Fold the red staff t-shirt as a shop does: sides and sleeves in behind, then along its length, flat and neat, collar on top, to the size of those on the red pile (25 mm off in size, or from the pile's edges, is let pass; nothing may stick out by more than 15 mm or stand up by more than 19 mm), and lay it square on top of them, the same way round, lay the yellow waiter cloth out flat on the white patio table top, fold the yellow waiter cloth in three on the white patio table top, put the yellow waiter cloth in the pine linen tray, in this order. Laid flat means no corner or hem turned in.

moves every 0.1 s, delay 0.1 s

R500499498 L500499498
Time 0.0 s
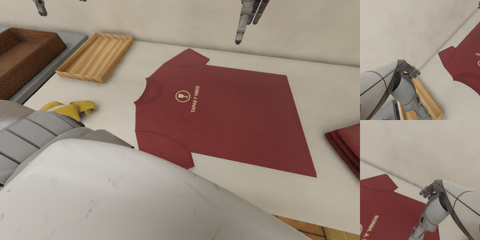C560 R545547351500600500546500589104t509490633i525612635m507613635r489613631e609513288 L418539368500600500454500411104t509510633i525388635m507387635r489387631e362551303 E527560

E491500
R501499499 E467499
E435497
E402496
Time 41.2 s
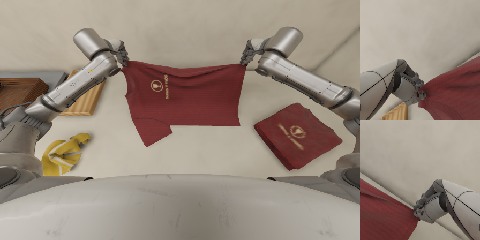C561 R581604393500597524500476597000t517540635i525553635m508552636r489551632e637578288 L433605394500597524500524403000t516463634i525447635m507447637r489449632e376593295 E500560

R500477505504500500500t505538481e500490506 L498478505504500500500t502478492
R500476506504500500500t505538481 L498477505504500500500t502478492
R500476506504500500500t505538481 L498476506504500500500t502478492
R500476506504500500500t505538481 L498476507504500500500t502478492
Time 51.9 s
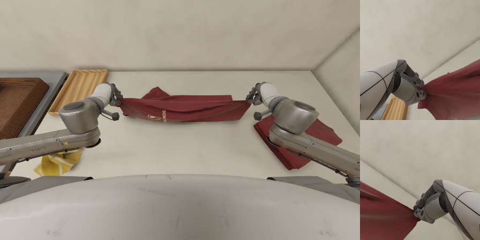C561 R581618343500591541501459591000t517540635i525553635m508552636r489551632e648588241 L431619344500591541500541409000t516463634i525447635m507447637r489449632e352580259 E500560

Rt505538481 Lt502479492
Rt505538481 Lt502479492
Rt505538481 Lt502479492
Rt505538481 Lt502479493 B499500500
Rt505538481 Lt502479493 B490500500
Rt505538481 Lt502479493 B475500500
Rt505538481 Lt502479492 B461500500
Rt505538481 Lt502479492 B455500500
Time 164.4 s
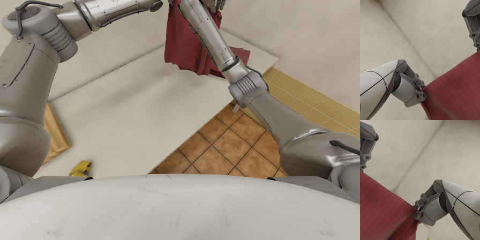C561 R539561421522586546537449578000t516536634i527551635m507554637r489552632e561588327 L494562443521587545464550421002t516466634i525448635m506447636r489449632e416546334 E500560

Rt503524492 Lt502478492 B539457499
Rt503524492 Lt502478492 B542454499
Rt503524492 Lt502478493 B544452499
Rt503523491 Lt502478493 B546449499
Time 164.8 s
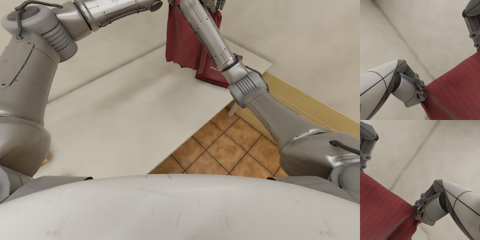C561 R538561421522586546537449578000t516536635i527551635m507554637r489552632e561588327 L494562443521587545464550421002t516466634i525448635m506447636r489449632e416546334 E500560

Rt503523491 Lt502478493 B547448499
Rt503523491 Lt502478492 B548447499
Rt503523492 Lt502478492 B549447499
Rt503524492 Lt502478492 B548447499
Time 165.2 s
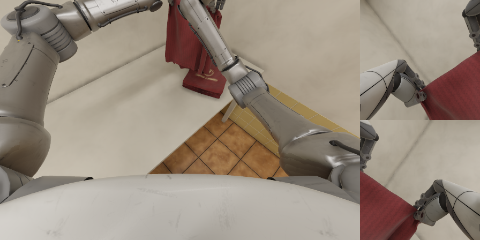C561 R538561421522586546537449578000t516536634i527551635m507554637r489552632e560588327 L494562442521587545464550421002t516466634i525448635m506447636r489449632e415546334 E500560

Rt503524492 Lt502478493 B547448499
Rt503524492 Lt502478493 B546450499
R499498497500500500500t503523491 Lt502478493 B545451499
Rt503523491 Lt502478492 B542453499
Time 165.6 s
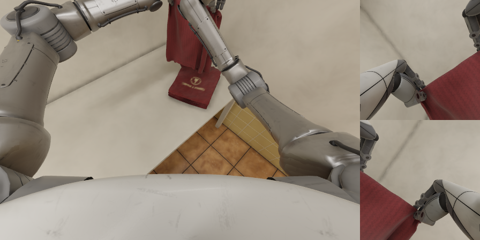C561 R538561421522586546537449578000t516536635i527551635m507554637r489552632e560588326 L494562442521587545464550421002t516466634i525448635m506447636r489449632e415546333 E500560

Rt503523491 Lt502478492 B540456499
Rt503523492 Lt502478492 B537460499
Rt503524492 Lt502478493 B533463499
Rt503524492 Lt502478493 B530467499
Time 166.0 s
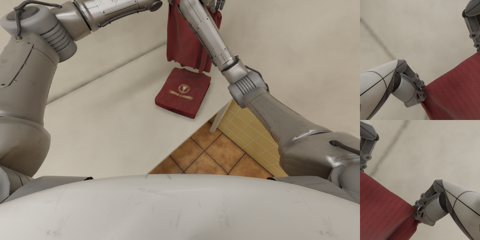C561 R538562421521586546537449578000t516536635i527551635m507554637r489552632e560588326 L494562442521587545464550421002t516466634i525448635m506447636r489449632e415546333 E500560

Rt503524492 Lt502478493 B526472500
Rt503523491 Lt502478492 B521477500
Rt503523491 Lt502478492 B517481499
Rt503523491 Lt502478492 B512487499
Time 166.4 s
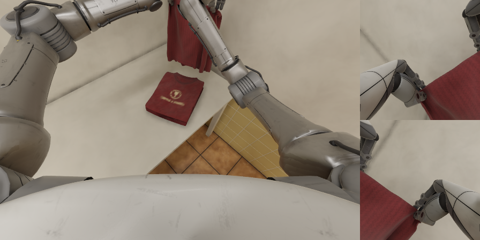C561 R538562421521586546537449578000t516536635i527551635m507554637r489552632e560588326 L494562442521587545464550421002t516466634i525448635m506447636r489449632e415546333 E500560

Rt503523492 Lt502478493 B508492500
Rt503524492 Lt502478493
Rt503524492 Lt502478493
Rt503524492 Lt502478492
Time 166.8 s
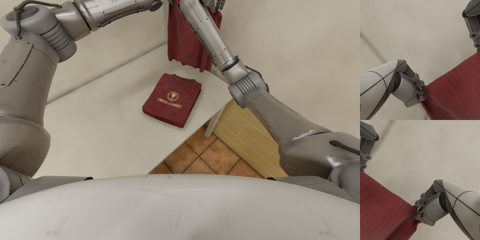C561 R538562421521586546537449578000t516536635i527551635m507554637r489552632e560588326 L494562442521587545464550421002t516466634i525448635m506447636r489449632e415546333 E500560

R500498498t503523491 Lt502478492
Rt503523491 Lt502478492
Rt503523491 Lt502478493
Rt503523492 Lt502478493
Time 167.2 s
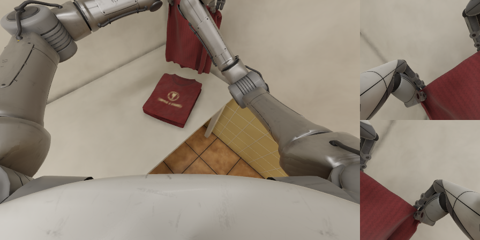C561 R538561421522586546537449578000t516536634i527551635m507554637r489552632e560588327 L494562442521587545464550421002t516466634i525448635m506447636r489449632e415546333 E500560

Rt503524492 Lt502478493
Rt503524492 Lt502478492
Rt503524492 Lt502478492
Rt503523491 Lt502478492
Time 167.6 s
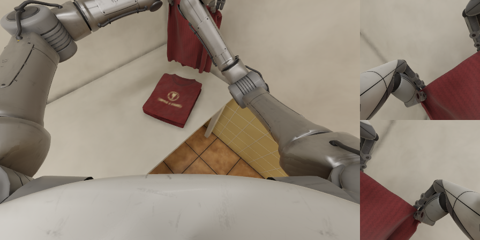C561 R538561421522586546537449578000t516536635i527551635m507554637r489552632e561588327 L494562442521587545464550421002t516466634i525448635m506447636r489449632e416546334 E500560

Rt503523491 Lt502478493
Rt503523491 Lt502478493
Rt503524492 Lt502478493
Rt503524492 Lt502478492
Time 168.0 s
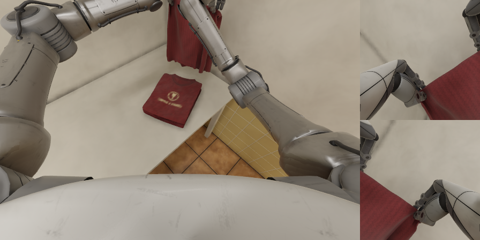C561 R538561421522586546537449578000t516536634i527551635m507554637r489552632e561588327 L494562442521587545464550421002t516466634i525448635m506447636r489449632e415546333 E500560

Rt503524492 Lt502478492
Rt503523492 Lt502478492
Rt503523491 Lt502478493
Rt503523491 Lt502478493
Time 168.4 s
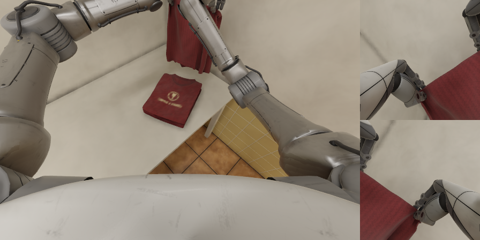C561 R538561421522586546537449578000t516536635i527551635m507554637r489552632e561588327 L494562442521587545464550421002t516466634i525448635m506447636r489449632e415546333 E500560

Rt503523491 Lt502478493
Rt503523492 Lt502478492
Rt503524492 Lt502478492
Rt503524492 Lt502478492
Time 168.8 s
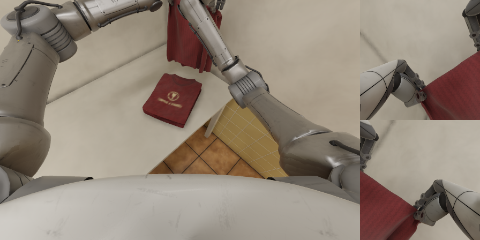C561 R538561421522586546537449578000t516536635i527551635m507554637r489552632e561588327 L494562442521587545464550421002t516466634i525448635m506447636r489449632e415546333 E500560

Rt503524492 Lt502478493
Rt503523491 Lt502478493
Rt503523491 Lt502478493
Rt503523491 L500499498t502478492
R500500499t503523492 L500500498t502478492
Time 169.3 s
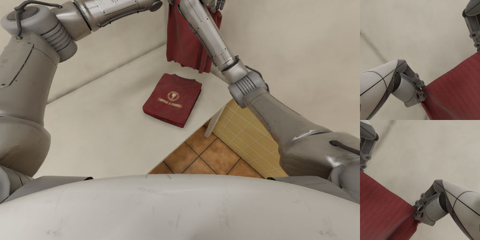C561 R538561421522586546537449578000t516536634i527551635m507554637r489552632e561588327 L494562442521587545464550421002t516466634i525448635m506447636r489449632e415546333 E500560

R499503500t503524492 L499503499t502478492
R499505500500499500500t503524492 L499505499t502478493
R498507500t503524492 L498507499500499500500t502478493
R497509500500499500500t503523491 L497508498t502478493
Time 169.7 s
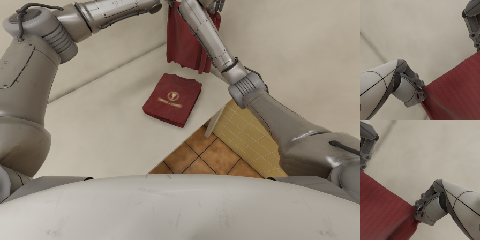C561 R538564422521586546536449578000t516536635i527551635m507554637r489552632e560590326 L493564443521587545464550421002t516466634i525448635m506447636r489449632e415548333 E500560

R496512500t503523491 L496511497500499500500t502478492
R496514500500499501500t503523491e505505497 L495514497t502478492
R496516499500498501500t503523492e511503498 L494515496501499500500t502478492
R496517497t503524492e510505497 L494516494t502478493
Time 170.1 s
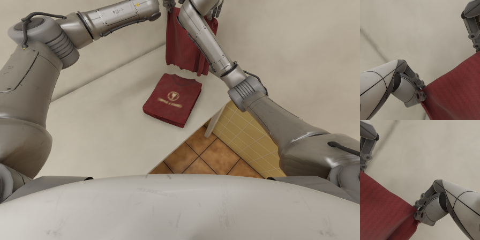C561 R536571422520587546535450579000t516536634i527551635m507554637r489552632e563592325 L491571442520587546465550421002t516466634i525448635m506447636r489449632e413552332 E500560

R495516493t503524492 L494516491500499500500t502478493
R495515490t503524492 L493515488t502478493
R494513487t503523491 L493513486t502478492
R493511484t503523491 L494512485t502478492
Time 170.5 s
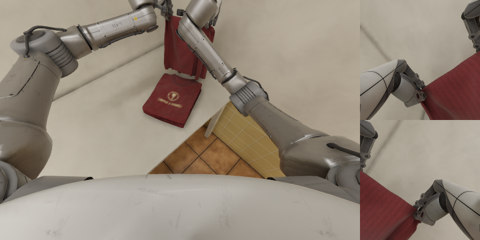C561 R533578419520586546535450579000t516536635i527551635m507554637r489552632e564597322 L488578438520586546466550421002t516466634i525448635m506447636r489449632e408558330 E500560

R493510483t503523491 L494510484t502478492
R494510483t503523492 L495510484t502478493
R494511484t503524492 L494511484t502478493
R494511485t503524492 L494512484t502478493
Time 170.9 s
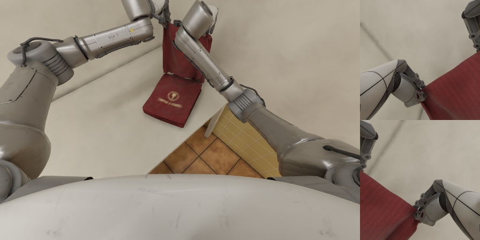C561 R530583412519586546535450579000t516536635i527551635m507554637r489552632e563603318 L485583432520586546466550421002t516466634i525448635m506447636r489449632e402563327 E500560

R494512485t503524492 L494513485t502478492
R494512485499500500500t503523491 L494512485t502478492e491507494
R494512485t503523491 L494511485499500500500t502478492
R494512484499500500500t503523491 L495512484t502478492
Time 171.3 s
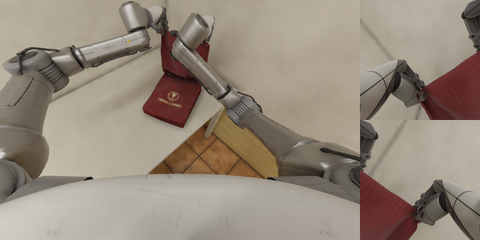C561 R527588406519587546535450579000t516536635i527551635m507554637r489552632e562608314 L482589425520587546466550420002t516466634i525448635m506447636r489449632e397567323 E500560

R495512484t503523492e501508493 L495512485t502478493
R495511485t503524492 L494512485499500501500t502478493
R495512485499500501500t503524492 L495511485t502478493
R494512485t503524492 L495512485499500500500t502478492
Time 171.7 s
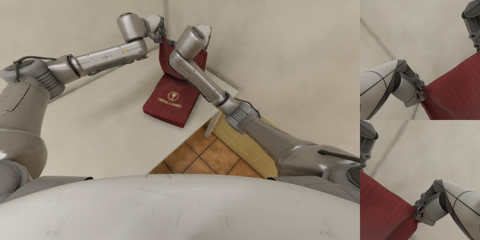C561 R525594400519587545535451580000t516536635i527551635m507554637r489552632e562613310 L479594419519587545465549420002t516466634i525448635m506447636r489449632e393572320 E500560

R494512485498500500500t503523491 L494512485499500500500t502478492
R495512485t503523491 L495512484t502478492
R495512485499500501500t503523491 L495512484498500501500t502478493
R495512485499500501500t503523492 L495512485t502478493
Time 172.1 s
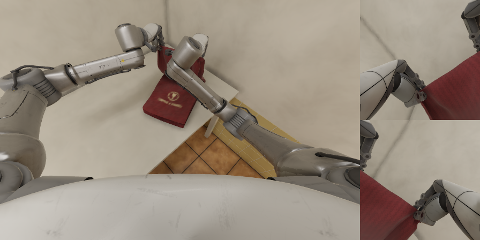C561 R522600394519588544535453581000t516536634i527551635m507554637r489552632e561617306 L477600413519588544465548419002t516466634i525448635m506447636r489449632e389575316 E500560

R495511485t503524492 L495512485t502478493
R495512485499500500500t503524492 L495512485499500501500t502478492
R494512485498500501500t503524492 L495512485t502477492
R495512485t503523491e499507493 L495512485498500500500t502478492
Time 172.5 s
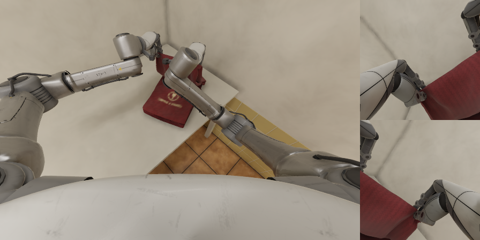C561 R519606387518589542535454582000t516536635i527551635m507554637r489552632e559621302 L474606407518589543465546419002t516466634i525448635m506447636r489449632e385579312 E500560

R495512485t503523491 L495512485t502478492e492502493
R495513485499500500500t503523491 L495512485499500501500t502478492e493502493
R495512485498500501500t503524492 L495512485t502478493e494506492
R495512485t503524492 L494512485499500501500t502478493e494507491
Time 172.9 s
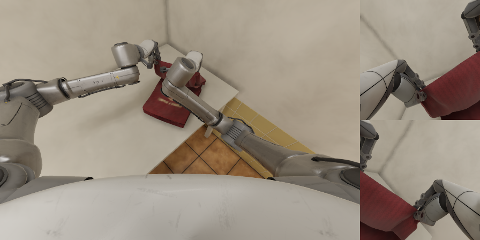C561 R516611381517590541536456582000t516536635i527551635m507553637r489552632e559625298 L471611401517589541465545418002t516466634i525448635m506447636r489449632e381581308 E500560

R495512485499500500500t503524492 L495512485498501500500t502478493
R495512486499500500500t503523491 L496512486t502477493
R495513485498500501500t503523491 L495512486499500501500t502477492
R495512485t503523491 L495513485t502478492
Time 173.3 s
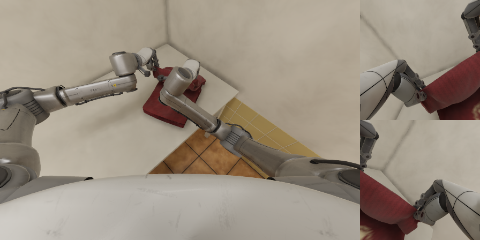C561 R514617375517591539536457583000t516536635i527551635m507553637r489552632e558628293 L468617395517590539464543417002t516466634i525448635m506447636r489449632e378584303 E500560

R495513486t503524492 L495513485499500501500t502478492
R495513486499500500500t503524492 L495512485t502478492
R495513485t503524492 L495512486498500500500t502478492
R495513485499500501500t503524491 L495513486t502478492
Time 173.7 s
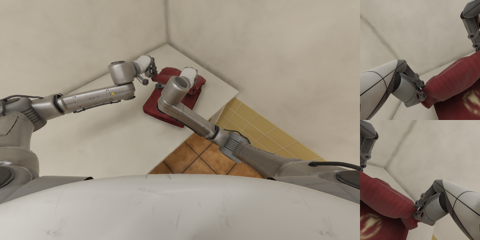C561 R511623369517591538536459584000t516536635i527551635m507553637r489552632e557632288 L466623389516591538464541416002t516466634i525448635m506447636r489449632e375587298 E500560

R495513486499500501500t503524491e500505492 L495513485t502478493
R495512486t503523491 L495512485499500501500t502478493
R495512486498500500500t503523491 L495513486t502478493
R495513486498500501500t503523491 L495513486499500501500t502477493
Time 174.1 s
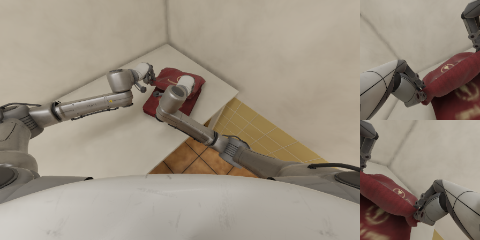C561 R508629364516592536536460584000t516536635i527551635m507553637r489552632e557634283 L463629383516592537464540416002t516466634i525448635m506447636r489449632e373590293 E500560

R494513485t503524492 L495512486t502477492
R495513485499500501500t503524492 L495513485498500500500t502477492
R495512486t503524492 L495513485t502478492e495502491
R495512486498500500500t503524491e494506485 L495512485499500501500t502478492
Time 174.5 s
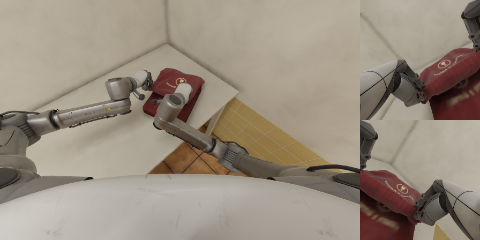C561 R506635358515592535537462585000t516536635i527551635m507553637r489552632e556637278 L460635377516592535463538415002t516466634i525448635m506447636r489449632e371592288 E500560

R495513485t503524491 L495512486499500501500t502478492
R495513485499500501500t503524491 L495513486498500501500t502478492
R495512486499500501500t503524491 L495512486t502478492
R496511487498500501500t503524491 L496511486499500501500t502477493
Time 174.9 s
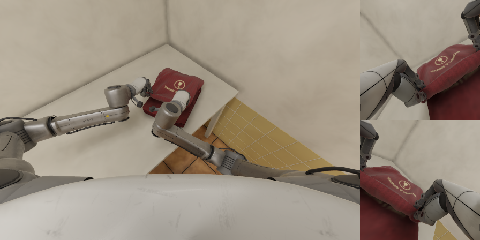C561 R503641352514593533537464585000t516536635i527551635m507553637r489552632e554639271 L458641371514593533463536415002t516466634i525448635m506447636r489449632e369594283 E500560

R496509488t503524491 L496509488t502477493
R497508489t503524491 L497508490499500500500t502477493
R498507491t503524491 L498506491498500500500t502477492
R498505493499500501500t503524491 L499505493t502477492
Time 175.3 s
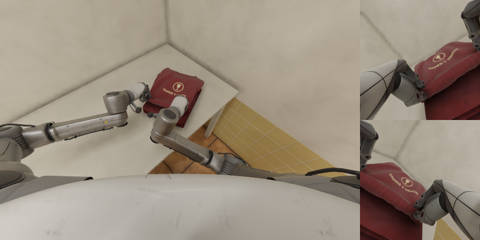C561 R501645348514594532537465586000t516536635i527551635m507553637r489552632e554641268 L456645367514594532463535414002t516466635i525448635m506447636r489449632e368596280 E500560

R499504495t503524491 L499503495t502477492
R500502497t503524491 L499502496t502477492
R500500498t503524491 Lt502477492
Rt503524491 Lt502477492
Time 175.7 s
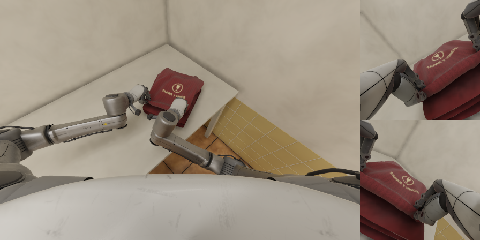C561 R500647346513594531538466586000t516536635i527551635m507553637r489552632e554641266 L455647366514594531463534414002t516466635i525448635m506447636r489449632e367596278 E500560

Rt503524491 Lt502477492
Rt503524491 Lt502477492
Rt503524491 Lt502477492
Rt503524491 Lt502477492
Rt503524491 L501499499t502477492
Rt503524491 L501499500t502477492
R501500499t503524491 Lt502477492
Rt503524491 Lt502477492
Rt503524491 Lt502477492
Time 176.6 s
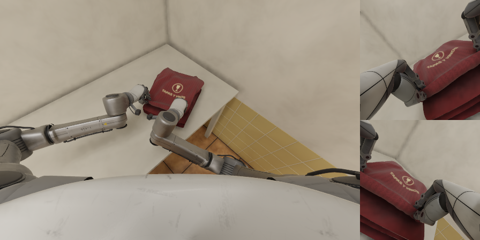C561 R500647346513594531538466586000t516536635i527551635m507553637r489552632e553641266 L455647366514594531463534414002t516466635i525448635m506447636r489449632e367596278 E500560

R501499499t503524491 Lt502477492
Rt503524491 Lt502477492
R501500499t503524491 L500500498t502477492
R500501498499499500500t503524491 L500501497499500501500t502477492
R499502496t503524491 L499502496t502477492
R498503495498500501500t503524491 L498503495499500501500t502477492
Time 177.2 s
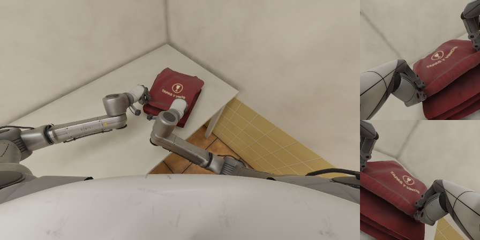C561 R500647346513594531537467587000t516536635i527551635m507553637r489552632e553641266 L455647365513594531462533414002t516466635i525448635m506447636r489449632e367596278 E500560

R497504493498500501500t503524491 L497505493498499501500t502477492
R496505493498500501500t503524491 L496505492497499502500t502477492
R496505493498500501500t503524491 L496505492497500502500t502477492
R496505492497500501500t503524491e498501499 L496506492497500501500t502477492
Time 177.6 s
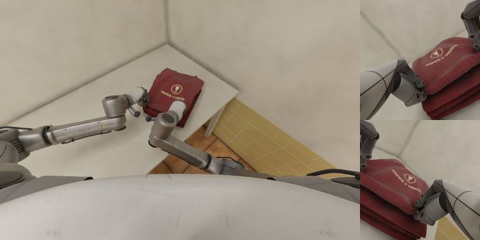C561 R498649344512595528538470587000t516536635i527551635m507554637r489552632e552642264 L453649363511595528462530412003t516466635i525448635m506446637r489449632e366595278 E500560

R497505492497500501500t503524491 L495507492497500501500t502477492
R497505493t503523491 L495508492497500501500t502477492
R497505494498500501500t502523491 L496508492497500501500t502477492
R498505494t502523492 L497508493t502477492
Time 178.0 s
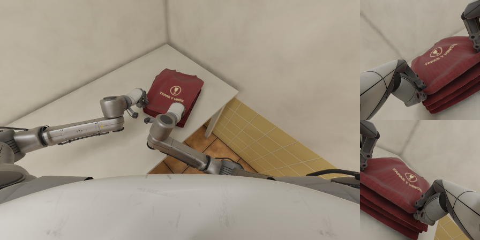C561 R496650341511596526538472588000t516537634i527551635m507554637r489552632e550642264 L451650361511596526462528412004t516466635i526448635m507445637r489448632e364594277 E500560

R498505495498500501500t502523492 L497508495t502477492
Rt502523492 Lt502477492
Rt502523492 L498507496t502477492
Rt502523492 Lt502477492
Rt502523492 Lt502477492
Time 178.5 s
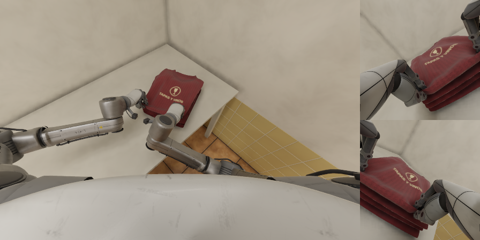C561 R496650340511596525538473588000t516537635i528552635m507555637r489552632e550642263 L451650360510596526462528412004t516466635i526448635m507444637r489448632e364594276 E500560

Rt502523491 Lt502477492
Rt502523491 Lt502477492
Rt502523491 Lt502477492
R500502498498500501500t502518493i495493497m499494496r500503500 L499504498497500501500t502481493i497508496m500507496r500497500
R500498498497500501500t500506497i497505500m500506498r500508500e502498507 L499500498496500501500t500493497i499495500m500495498r500492500
R500496499496500501500t499493499i499517501m500516499r500519500e502497509 L499498498495499502500t499504499i501483500m500484500r500481500
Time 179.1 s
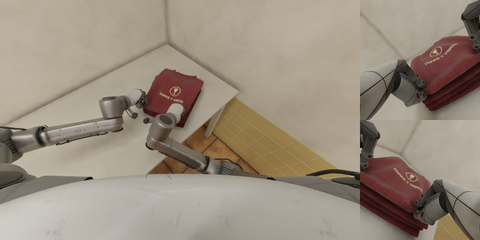C561 R496650340510597523538475589001t517538634i526554636m506556636r489555631e550642264 L451649360510597524461526411005t516465634i525444636m507442636r489445631e364592277 E500560

R501496499496500502500t498489501i500519501 L500497499495499502500t499508500i500483500m499487499
R502496499496500502500t498487501i499520499m500515500r500509499 L501497499495500502500t498509501i499483499m499486499r500491499
R502498499496500502500t499494501m500507500r500507500e500498508 L501498499495500502500t499505501i499491500m499491499r500493500
R501499499496499502500i499505499m500503500 L501498499496500502500i499498500m500496500
